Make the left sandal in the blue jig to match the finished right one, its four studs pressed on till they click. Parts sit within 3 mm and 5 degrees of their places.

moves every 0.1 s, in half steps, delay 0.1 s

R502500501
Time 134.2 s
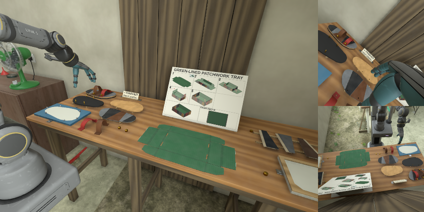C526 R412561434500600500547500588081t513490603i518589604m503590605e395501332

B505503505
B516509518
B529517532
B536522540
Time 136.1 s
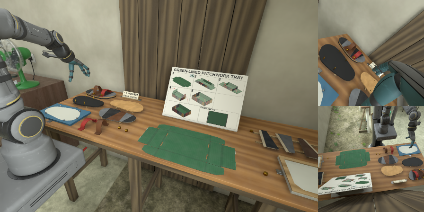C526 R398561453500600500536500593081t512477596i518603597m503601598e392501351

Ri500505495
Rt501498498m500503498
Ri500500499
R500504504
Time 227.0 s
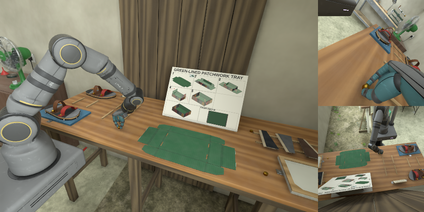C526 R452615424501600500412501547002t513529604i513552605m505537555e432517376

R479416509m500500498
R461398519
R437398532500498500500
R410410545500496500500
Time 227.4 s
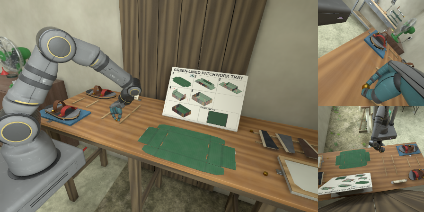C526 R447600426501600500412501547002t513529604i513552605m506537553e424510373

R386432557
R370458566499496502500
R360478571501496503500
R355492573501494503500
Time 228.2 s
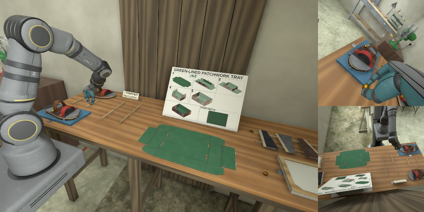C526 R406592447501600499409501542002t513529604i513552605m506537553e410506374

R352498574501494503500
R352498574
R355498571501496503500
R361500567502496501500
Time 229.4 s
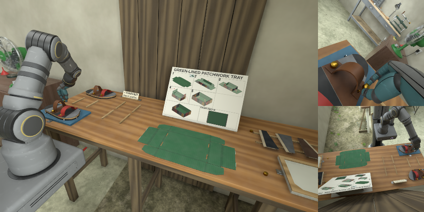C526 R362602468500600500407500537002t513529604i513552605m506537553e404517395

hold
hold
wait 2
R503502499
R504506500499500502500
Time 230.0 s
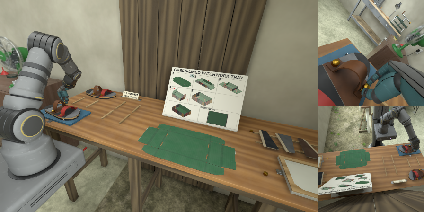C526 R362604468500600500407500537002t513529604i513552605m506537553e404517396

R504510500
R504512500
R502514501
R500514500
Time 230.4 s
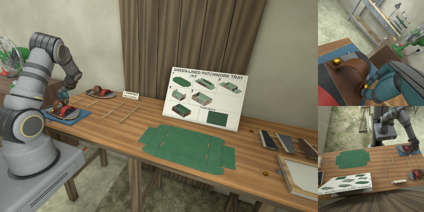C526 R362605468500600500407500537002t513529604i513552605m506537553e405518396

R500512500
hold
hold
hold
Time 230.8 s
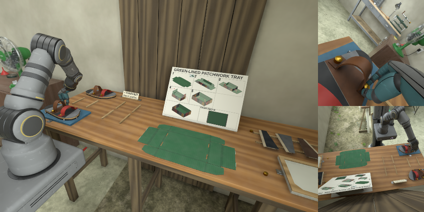C526 R362607468500600500407500538002t513529604i513552605m506537553e405519397

hold
Rt501506498i501494498
Rt501500500i500499500
Rt500499500i500501500
Rt500499500i500502500
Rt500498500i500502500
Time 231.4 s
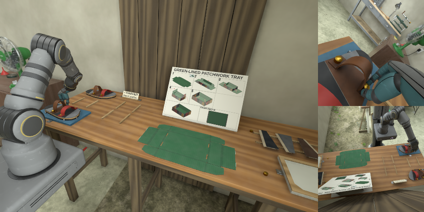C526 R362607468500600500407500537005t513527604i513553605m506537553e405519397

Rt500498500i500503500
Rt500498500i500502500
Rt500498500i500501500m500500502
Rt500498500m500500505
Rm500499507
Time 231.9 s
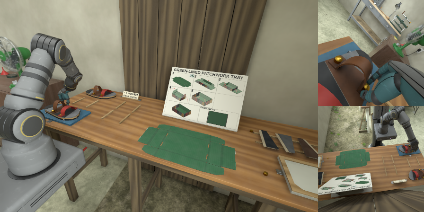C526 R362607468500600500407500537009t513525604i513556605m506537555e405519397

hold
R503498499m500500504
R503494499
R502488501m500500502
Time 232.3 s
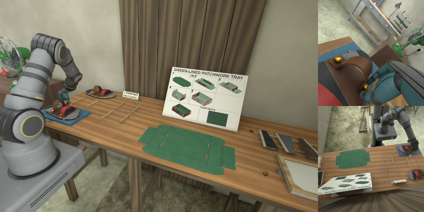C526 R362607468500600500407500537010t513524604i513556605m506536561e405518397

R500484500
R500482500
R500484500
hold
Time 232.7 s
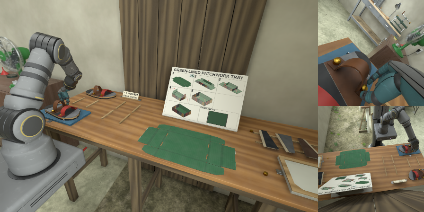C526 R362605468500600500407500537009t513524604i513556605m506536562e405518396

hold
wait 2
Rt499504500i500495500
R503500499
Rt499504500i500494500
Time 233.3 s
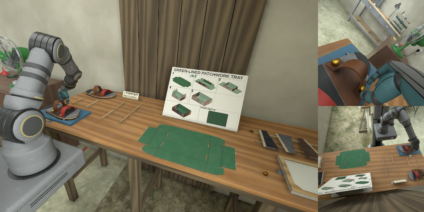C526 R362604468500600500407500537007t513525604i513554606m506536562e405517396

Rt500504500i501495500
Ri500497500
Rt501509497i502490496
Rt500501500i500499500
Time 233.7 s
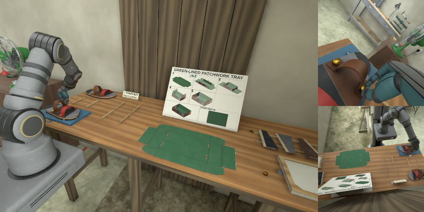C526 R362604468500600500407500537000t513530604i513548606m506536562e405517396

Rt501505498i501494498
Rt501512495i502488495m500500498
R500502500t502521490i504479489m500500497
Rt500498501i500502501m500500501
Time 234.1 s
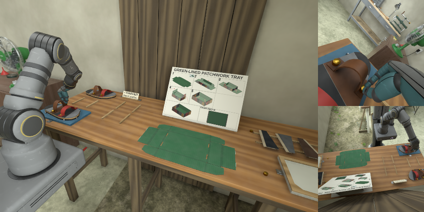C526 R362604468500600500407500537000t513535603i514542604m506536561e405517396

R500504500i500502501m500501500
R503506499t501498501m500500499
R503510499t500497501i499504501m500500501
R503516499t500498501
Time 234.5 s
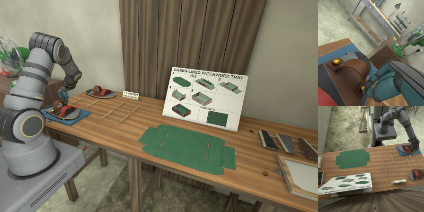C526 R362605468500600500407500537000t513533604i514544605m506537560e405518396

R503520499t500499501
R504524500i499504501
R504524500i499503501
R504526500t500501500
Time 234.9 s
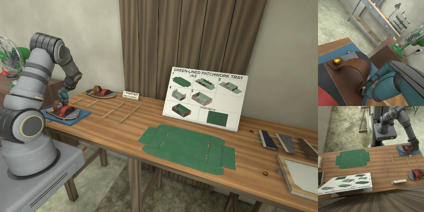C526 R362606468499600500407499538000t513531605i514546605m506536562e405518397

R504528500
hold
hold
Rt501501500
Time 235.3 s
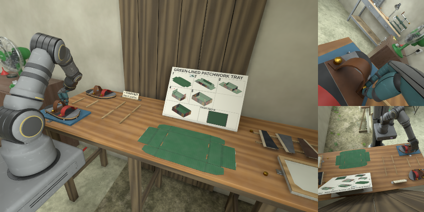C526 R362606468499600501407499538000t512531604i513547605m506536562e405518397

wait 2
R504518500t501494500i499509501
R504510501t501487500i498516501
R504500501t501482500i498521500
R501484503t501484499i500516499
R500468500t500494500i501503499
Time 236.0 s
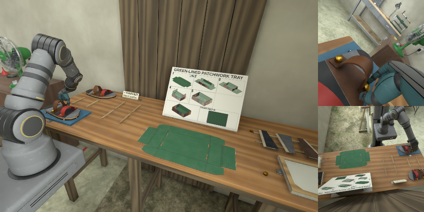C526 R362607468500600500407500537022t513516604i512566606m506536562e405518397

R501468498t499500500i501496500
R500462500t499503500
R502456501
R502446501
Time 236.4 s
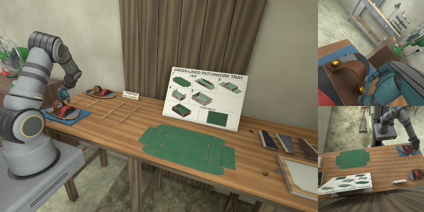C526 R362601468500600500407500537021t513516604i513562606m506536562e404516395

R503446499
R501452498
R501464498
R502476501
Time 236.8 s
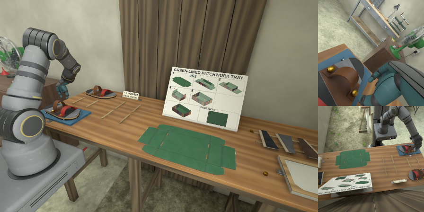C526 R362594468500600500407500538020t513516604i513562606m506536562e404514392

R502488501
hold
hold
hold
B500498500
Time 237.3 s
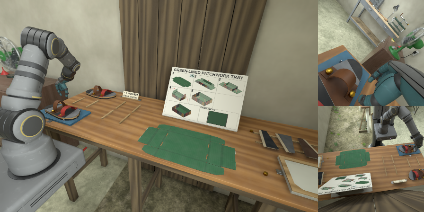C526 R362592468500600500407500537020t513516604i513562606m506536562e403513391

B501492500
B501483500
B502474500
B503465500
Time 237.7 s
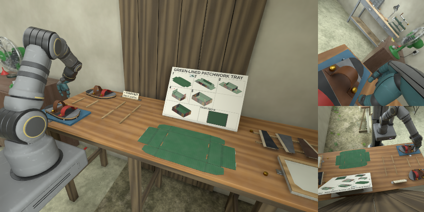C526 R367592466500600500407500537020t513516604i513562606m506536562e409513389

B504457500
B504449500
B504443500
B504437500
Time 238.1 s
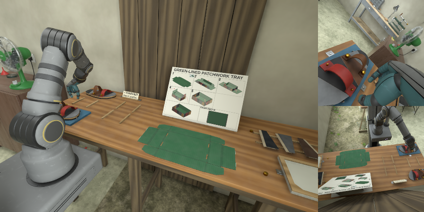C526 R384592461500600500407500537020t513516604i513562606m506536562e423513386

B505433500
B506429500
B506427500
B506426500
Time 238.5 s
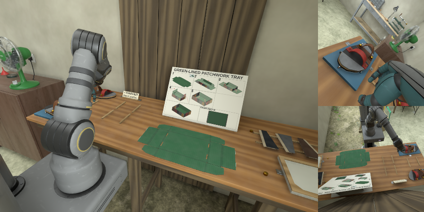C526 R414592452500600500407500537020t513516604i513562606m506536562e456513376

B505426500
B505427500
B505430500
B505434500
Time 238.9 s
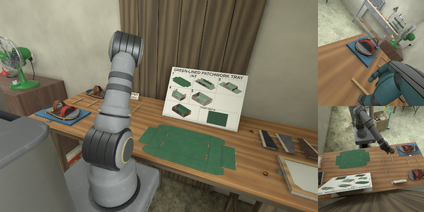C526 R443592443500600500407500537020t513516604i513562606m506536562e485513367

B505439500
B505444500
B504451500
B503458500
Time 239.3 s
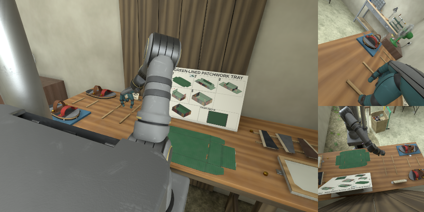C526 R466592437499600500407499537020t513516604i513562606m506536562e507513360

B502466500
B502475500
B501484500
hold
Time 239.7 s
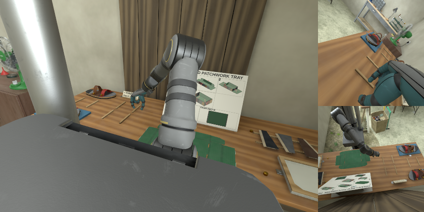C526 R477592433499600500407499538020t513516604i513562606m506536562e518513357

hold
hold
hold
hold
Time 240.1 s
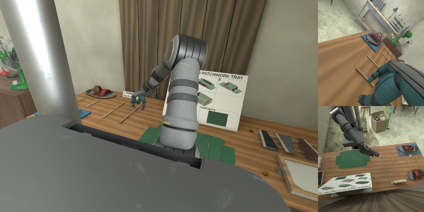C526 R476592433500600500407500537020t513516604i513562606m506536562e518513357

R511498498500502500500
R523500496500506500500
R547500490500514500500
R572498485500522500500
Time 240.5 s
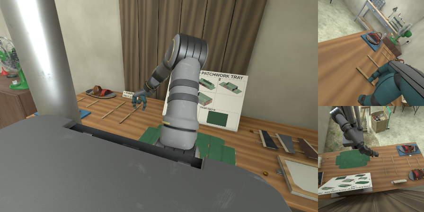C526 R479593433500600500408500540020t513516604i513562606m506536562e519513356

R602498479500532500500
R626498473500540500500
R643500467500546500500
R653500464500548500500
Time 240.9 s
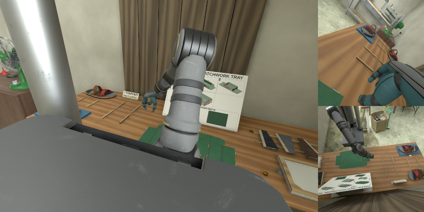C526 R496592429500600500417499556020t513516604i513562606m506536562e522509348

R658500462500550500500
R659500460500550500500
R659500460498550499500
R659500460498550499500
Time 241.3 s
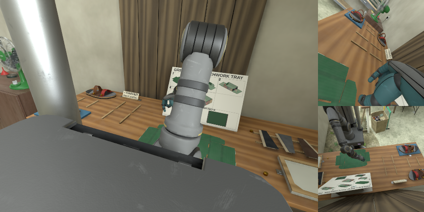C526 R520592424499600501435499576020t513516604i513562606m506536562e524506340

R661500461498550499500
R661500461500550500500
R661500461500550500500
R660498462500550500500
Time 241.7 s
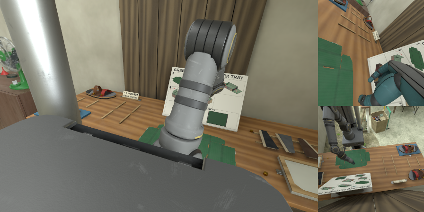C526 R545593418499600500458499591020t513516604i513562606m506536562e527505337

R659500464498550499500
R660500467499550497500
R661500471499550497500
R662500474501550498500
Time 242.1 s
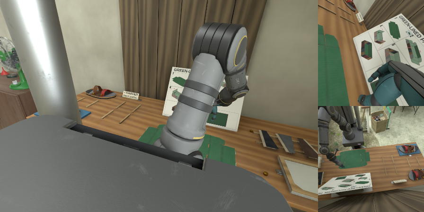C526 R570592413500600500483500599020t513516604i513562606m506536562e532507337

R662504480500550500500
R662510485500550500500
R664520496500550500500
R662530508501550498500
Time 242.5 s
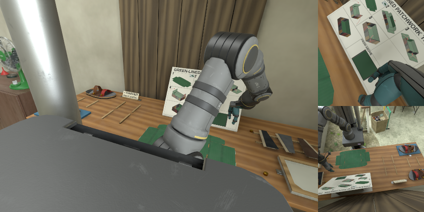C526 R591593411499600500507500600020t513516604i513562606m506536562e538510339

R657542526501548498500
R646550543501548498500
R622554557501542498500
R595556564501536498500
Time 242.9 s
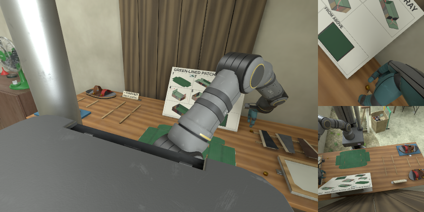C526 R616599414499600500532500595020t512516604i513562606m506536562e549521347

R563552558501528498500
R538546547501520498500
R518534532
R506522517
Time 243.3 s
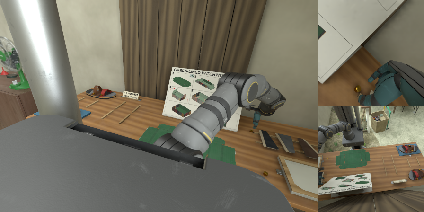C526 R626607422499600500546500589020t512516604i513562606m506536562e555535355

hold
R501506503
hold
hold
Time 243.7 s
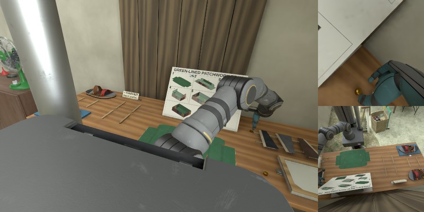C526 R627609424500600500547500588020t512516604i513562606m506536562e556538357

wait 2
R496508499498500499500t500503501i500497500
R494516498t501508499i501490498m500500499
R494522498t500501500i500497500m499500500
R496524499t500504499i500495499
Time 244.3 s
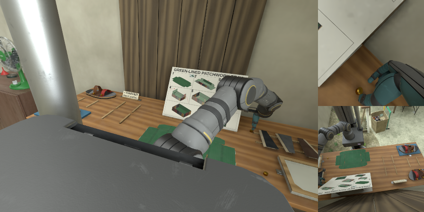C526 R626611424500600500547500588013t513521604i513556605m506536562e556538357

R500526500t499499501i499503501m500500501
R500526500
R500520500
hold
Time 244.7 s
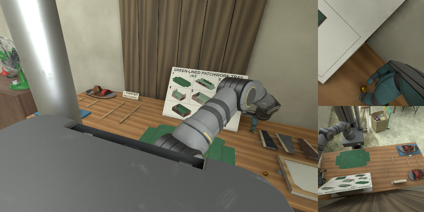C526 R626615424500600499547500588014t512520605i513558606m505536562e557540358

hold
hold
Rt500505500i500496500
Rt500507500i500494500
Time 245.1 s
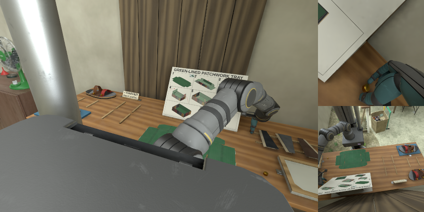C526 R626616424500600500547500588015t512520605i513559606m505536562e557540358

Ri500493500
R500500500t501506500i501493500
Rt501505499i501494499
Rt501510497i502490497m500500498
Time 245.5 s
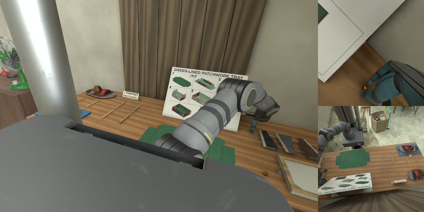C526 R626616424500600500547500588005t513527605i513553606m505536563e557540358

Rt501512496i502487496m500500497
Rt501510496i502490496
Rt501511496i502488496m500500497
Rm500500497
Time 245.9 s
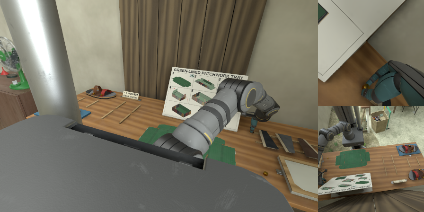C526 R626616424500600500547500588003t513528604i514551605m506536560e557540358

hold
R500494500t501512497i501488496m500500497
R500488500
R500476500
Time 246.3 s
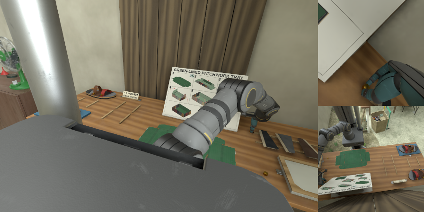C526 R626615424500600500547500588003t513529605i513551605m506536556e557540357

R500462500t501512496m500500498
R497446492500498500500
R491432479500494500500t501510497i502490497m500500498
R473426458500490500500m500501498
